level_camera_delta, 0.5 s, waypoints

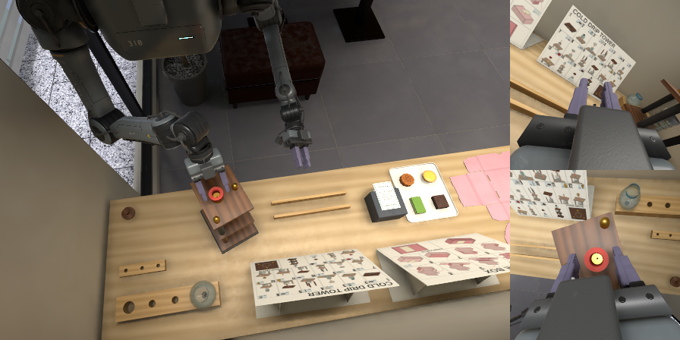R -114 789 305, 20 87 -46, -92 0 -40, 58. L 171 913 452, 16 13 -98, -87 -45 -20, 26. Base. Camera 1164, 0 90 43, 100 0 0

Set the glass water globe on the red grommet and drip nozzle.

R482479419489500495510 L500500500 B500500500
